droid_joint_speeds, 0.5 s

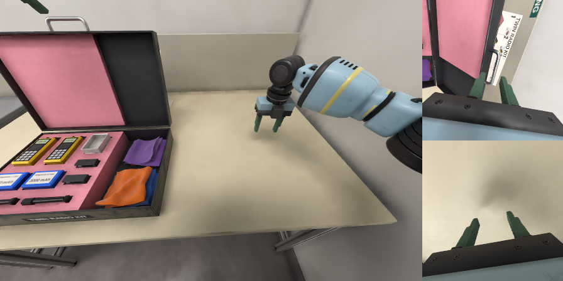R joints 122 29 -84 71 88 -95 43, 631 -209 73, 0 0 -100, -3 -100 0, 61. L joints 153 41 -82 58 80 -86 108, 687 403 422, 67 4 -74, 74 4 68, 32. Torso joints 338. Base. Head 0 45. Camera 218 0 421, 71 0 -71, 0 -100 0

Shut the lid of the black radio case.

[0.00, 0.00, 0.00, 0.00, 0.00, 0.00, 0.00, 0.45, -0.01, -0.05, 0.00, -0.10, -0.01, 0.02, -0.04, 0.71, 0.000, 0.000, 0.000, 0.000, 0.00, 0.00]
